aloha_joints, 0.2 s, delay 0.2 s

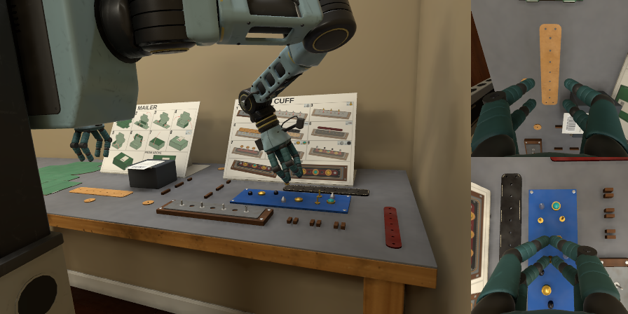R joints 94 56 -120 106 -110 84 58, 435 -352 71, -2 -42 -91, -100 5 -1, 0, tips 19 -7 130, 19 7 130, -19 10 131, -19 -7 131. L joints 81 72 -92 122 -98 82 47, 397 271 125, 0 0 -100, 100 -6 0, 43, tips 19 29 131, 19 -29 131, -19 -29 131, -19 30 131. Torso joints 722. Base. Camera -368 -504 293, 91 35 -20, 35 -94 -6
[1.415, 1.251, -1.612, 2.124, -1.715, 1.430, 0.826, 0.38, 0.019, 0.029, 0.131, 0.019, -0.029, 0.131, -0.019, -0.029, 0.131, -0.019, 0.030, 0.131, 1.649, 0.986, -2.102, 1.858, -1.926, 1.468, 1.011, 0.00, 0.019, -0.007, 0.130, 0.019, 0.007, 0.130, -0.019, 0.010, 0.131, -0.019, -0.007, 0.131, 0.722, 0.000, 0.000, 0.000]

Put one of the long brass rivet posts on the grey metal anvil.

[1.417, 1.252, -1.611, 2.125, -1.713, 1.432, 0.825, 0.38, 0.019, 0.030, 0.131, 0.019, -0.030, 0.131, -0.019, -0.030, 0.131, -0.019, 0.030, 0.131, 1.617, 0.805, -2.065, 2.076, -1.867, 1.579, 1.381, 0.00, 0.019, -0.005, 0.129, 0.019, 0.004, 0.129, -0.019, 0.005, 0.129, -0.019, -0.002, 0.129, 0.721, 0.000, 0.000, 0.000]
